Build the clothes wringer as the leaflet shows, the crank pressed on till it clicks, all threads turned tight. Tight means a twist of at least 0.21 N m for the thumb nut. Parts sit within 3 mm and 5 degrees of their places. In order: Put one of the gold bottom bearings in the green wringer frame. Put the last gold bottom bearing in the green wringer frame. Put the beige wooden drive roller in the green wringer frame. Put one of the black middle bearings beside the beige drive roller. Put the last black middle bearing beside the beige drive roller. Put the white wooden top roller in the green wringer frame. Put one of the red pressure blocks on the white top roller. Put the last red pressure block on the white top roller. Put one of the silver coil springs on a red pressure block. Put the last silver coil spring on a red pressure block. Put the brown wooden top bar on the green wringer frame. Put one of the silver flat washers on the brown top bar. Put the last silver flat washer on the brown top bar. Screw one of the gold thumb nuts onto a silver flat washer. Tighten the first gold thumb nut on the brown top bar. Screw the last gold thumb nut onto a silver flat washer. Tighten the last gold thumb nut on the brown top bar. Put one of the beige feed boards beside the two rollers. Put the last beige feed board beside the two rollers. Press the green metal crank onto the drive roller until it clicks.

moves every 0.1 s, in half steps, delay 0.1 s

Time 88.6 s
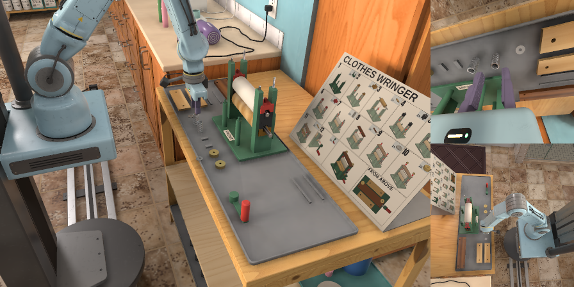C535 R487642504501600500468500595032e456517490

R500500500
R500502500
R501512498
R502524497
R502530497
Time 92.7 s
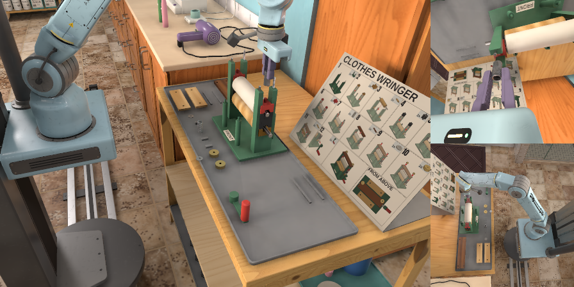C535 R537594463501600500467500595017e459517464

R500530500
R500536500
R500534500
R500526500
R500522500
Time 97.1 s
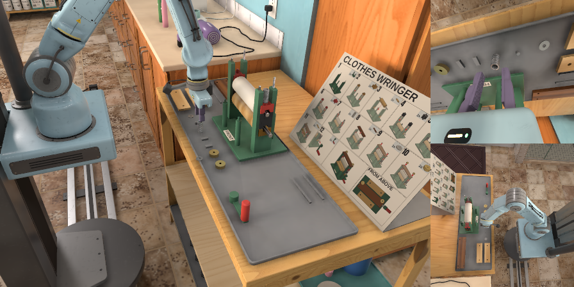C535 R491643492501600500467500595032e459517483

R499528497
R502530497
R499524497
R501516498
R499508497500500500479
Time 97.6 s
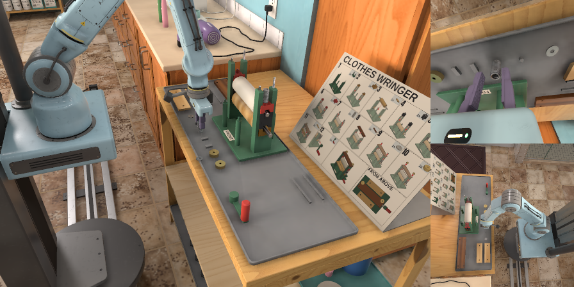C535 R491649492501600500467500595032e463521483

R501504498
R501502498
hold
hold
hold
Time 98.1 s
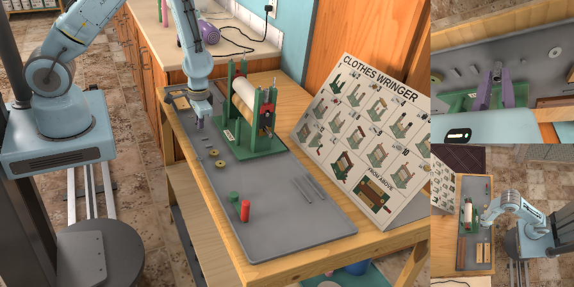C535 R491650491501600500467500595017e464522483

hold
R500480500500500500490
R502460501
R510436507
R523420513
R529410517
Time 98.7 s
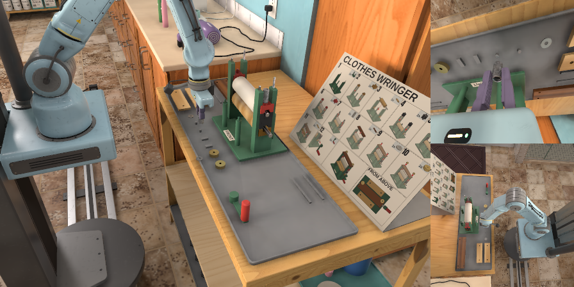C535 R493640492501600500468500595017e459517482

R531408521500500500500
R531408521
R533408520
R533408520
R533406522
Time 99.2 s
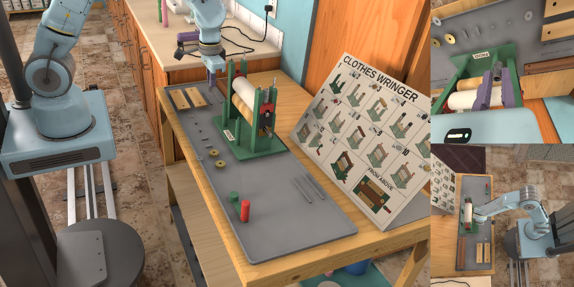C535 R501614498501600500468500595017e445507480

R533406522
R534410521
R536418522
R538434523
R544476528
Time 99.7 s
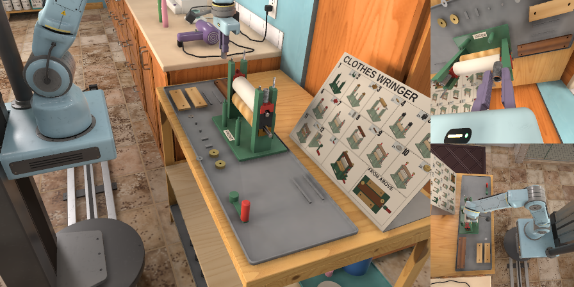C535 R510590504501600500467500595017e439504480

R549520531
R544536528e548532511
R529530517
R514516507
hold
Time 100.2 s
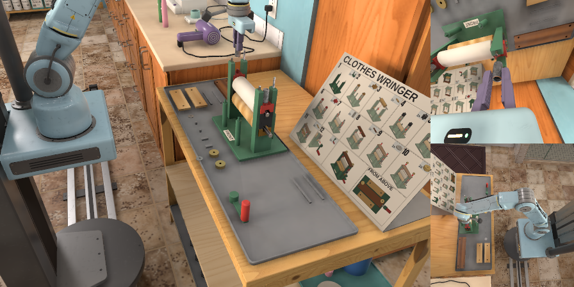C535 R520594510501600500467500595017e449510483

hold
hold
hold
R500508500
R498518499
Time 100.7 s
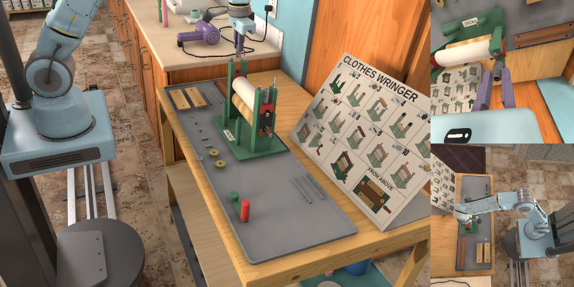C535 R520594510501600500467500595017e450511484

R498530499
R498538499
R498536499
R500528500
R500522500
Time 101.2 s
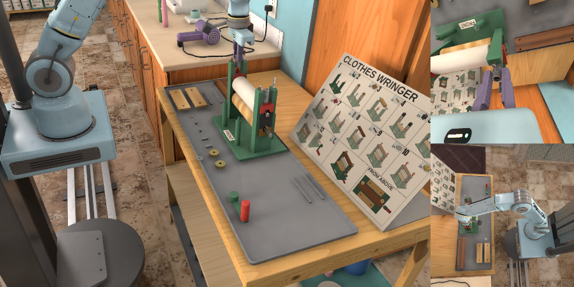C535 R520603510501600500467500595017e452513484

R499520502
R500514500
R500508500
R500504500
hold
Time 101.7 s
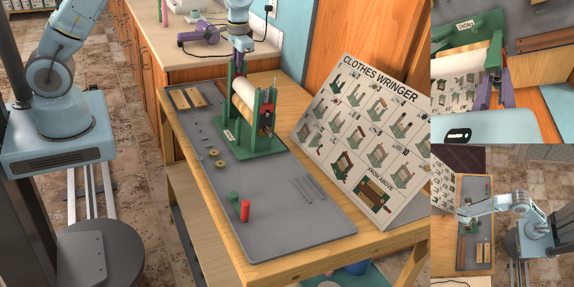C535 R520607510501600500467500595017e454514485

hold
R500500500500500500510
R500500500500500500509
hold
hold
